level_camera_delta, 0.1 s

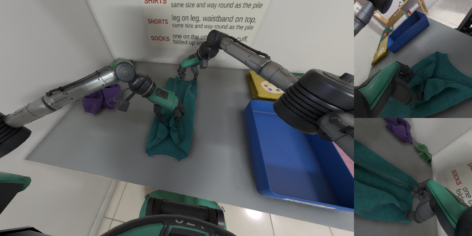R 46 383 512, 5 99 13, -92 0 38, 42, tips 15 18 124, 21 76 125, 4 75 125, -12 76 122, -27 78 109. L -43 377 262, 0 100 0, -99 0 11, 43, tips 15 -18 125, 21 -76 126, 4 -76 125, -12 -76 121, -28 -78 109. Base. Head 9 43. Camera 429, -3 82 57, 100 3 0

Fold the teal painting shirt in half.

R506486489499505501500t500500500i500500500m501501501r500500500l499499500 L487486497500491500501t500500500i500500499m500500500r500500500 B500500500 E499500
